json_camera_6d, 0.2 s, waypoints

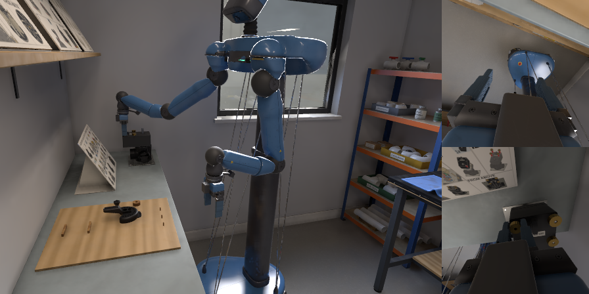R -604 -87 1802, -5 95 30, -32 -30 90, 24. L -32 248 1171, -4 95 30, -45 -28 85, 94. Base. Camera 1541, 4 -95 -30
{"right": {"position": [-0.604, -0.087, 1.802], "rotation": [-0.946, 0.055, -0.320, -0.321, -0.300, 0.898], "gripper": 0.024}, "left": {"position": [-0.032, 0.248, 1.171], "rotation": [-0.892, 0.099, -0.441, -0.450, -0.282, 0.847], "gripper": 0.094}, "base": [0.000, 0.000, 0.000]}

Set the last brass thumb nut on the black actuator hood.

{"right": {"position": [-0.604, -0.086, 1.802], "rotation": [-0.949, 0.051, -0.310, -0.311, -0.300, 0.902], "gripper": 0.034}, "left": {"position": [-0.032, 0.248, 1.171], "rotation": [-0.892, 0.099, -0.441, -0.450, -0.282, 0.847], "gripper": 0.094}, "base": [0.000, 0.000, 0.000]}
